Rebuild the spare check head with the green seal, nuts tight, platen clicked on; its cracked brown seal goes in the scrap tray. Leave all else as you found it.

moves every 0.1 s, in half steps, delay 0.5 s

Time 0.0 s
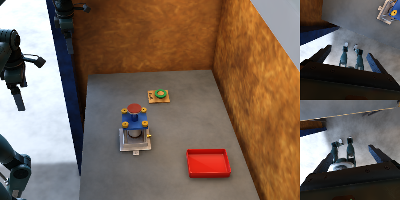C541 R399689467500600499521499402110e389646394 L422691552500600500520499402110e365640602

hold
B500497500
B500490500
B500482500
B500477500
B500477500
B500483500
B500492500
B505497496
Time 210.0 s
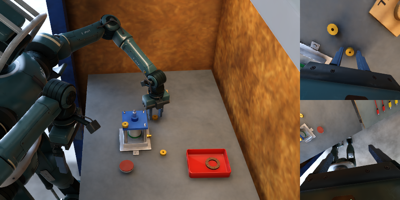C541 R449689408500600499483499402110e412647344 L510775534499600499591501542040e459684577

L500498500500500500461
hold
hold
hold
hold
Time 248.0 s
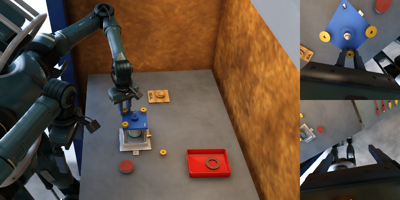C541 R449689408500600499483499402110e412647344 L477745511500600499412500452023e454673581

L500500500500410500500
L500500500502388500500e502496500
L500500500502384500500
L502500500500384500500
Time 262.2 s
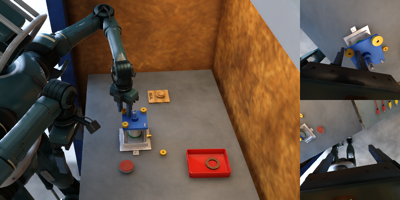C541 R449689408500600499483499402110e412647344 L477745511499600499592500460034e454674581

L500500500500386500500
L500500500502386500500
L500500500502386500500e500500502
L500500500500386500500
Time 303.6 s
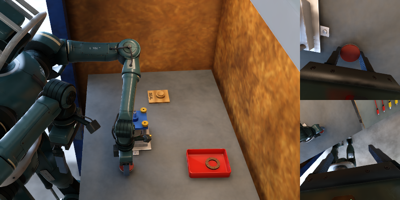C541 R449689408500600499483499402110e413646343 L480774464500600500509500400055e482683530

L507408539
L509414549
L510422561
L513430571
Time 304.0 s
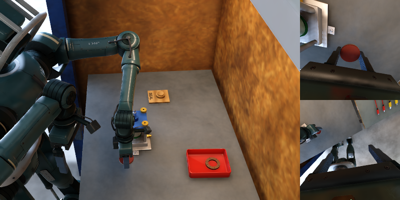C541 R449689408500600499483499402110e413646343 L481759465500600499509499400055e481672536

L512440579
L516450585e451484579
L516468587e449494573
L513486581e453506564
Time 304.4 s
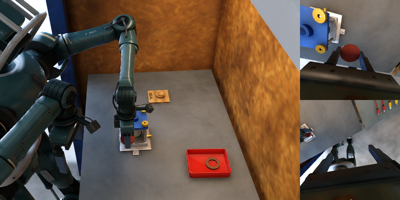C541 R449689408500600499483499402110e413646343 L483740474500600499509499400055e475663549

L509508555
L504522528
L502518510
hold
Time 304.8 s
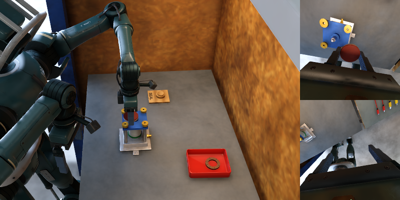C541 R449689408500600499483499402110e413646343 L486728492500600499509499400055e465660566

L500500500
hold
hold
hold
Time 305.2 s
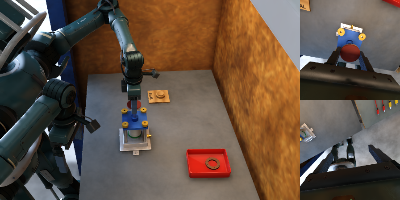C541 R449689408500600499483499402110e413646343 L487730502499600500509500400055e461662572

L502500500
L502502500
L502508500
L500512500
L500514500
L500514500
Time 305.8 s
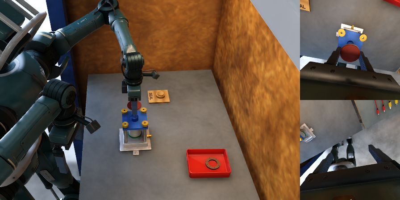C541 R449689408500600499483499402110e413646343 L488730502499600500509500400055e461663572

L500512500
L500510500
hold
hold
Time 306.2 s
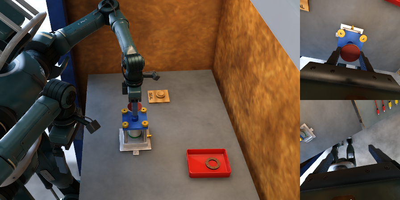C541 R449689408500600499483499402110e413646343 L488733502499600500509500400055e461663572

hold
L498512500
L498518500
L498526500
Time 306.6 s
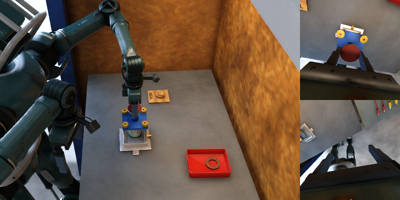C541 R449689408500600499483499402110e413646343 L488734502500600500509500400055e462664572

L498532500
hold
L499532502
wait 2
L499514502
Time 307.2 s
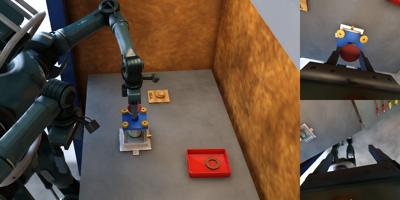C541 R449689408500600499483499402110e413646343 L488734502501600500509500400055e462664571

L500498500
L500480500
L498462500
L498454500
L500458500e494478499
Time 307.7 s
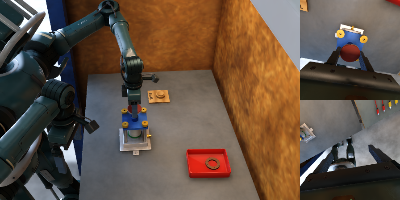C541 R449689407500600499483499402110e413646343 L488734502501600500509500400055e462664572

L500468500
L500478498
L500488498
hold
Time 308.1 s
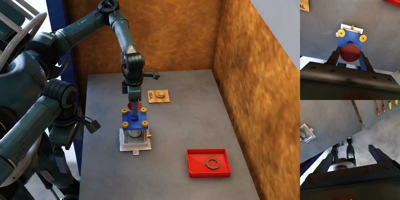C541 R449689408500600499483499402110e413646343 L488728502500600500509500400055e461663572

hold
L500510500
L500530500
L498544500
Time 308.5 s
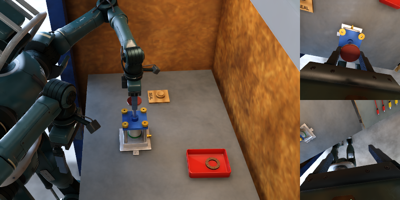C541 R449689408500600499483499402110e413646343 L488724502499600500509500400055e460660572

L498542500
L500530500
L500516500
hold
hold
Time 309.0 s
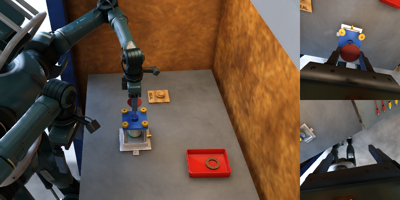C541 R449689408500600499483499402110e413646343 L488729502500600500509500400055e461663572

hold
L500500500500500500525
hold
hold
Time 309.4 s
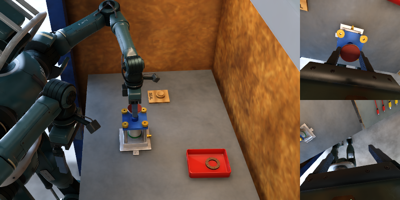C541 R449689408500600499483499402110e413646343 L488734502499600500509500400055e462665572

hold
hold
hold
hold
hold
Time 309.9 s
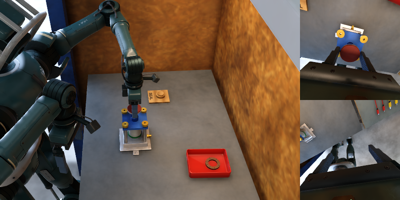C541 R449689408500600499483499402110e413646343 L488734502500600500509500400075e462665572

L500478500
L496454499
L483440498e487472505
L469436497e485472506
L460436497e481472508
L456440496
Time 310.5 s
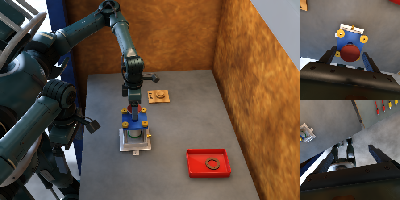C541 R449689408500600499483499402110e413646343 L488734502499600500509500400080e462664572

L460454497
L469470497
L483486498
hold
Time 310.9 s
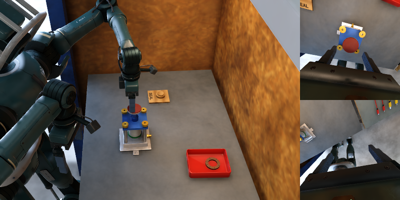C541 R449689408500600499483499402110e413646343 L482719501500600500509500400080e458658573

hold
hold
L500500500
hold
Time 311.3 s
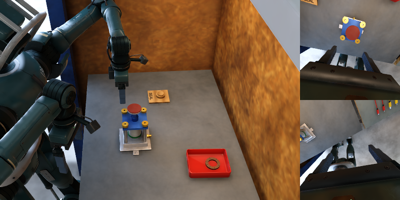C541 R449689408500600499483499402110e413646343 L475712501500600500509500400080e456656574

hold
hold
hold
hold
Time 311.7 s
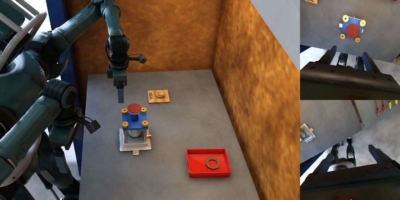C541 R449689408500600499483499402110e413646343 L475712501499600500509500400080e456655574

hold
hold
hold
hold
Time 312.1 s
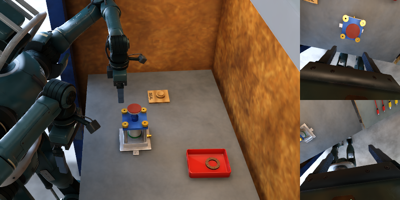C541 R449689408500600499483499402110e413646343 L475712501499600500509500400080e456655574

done
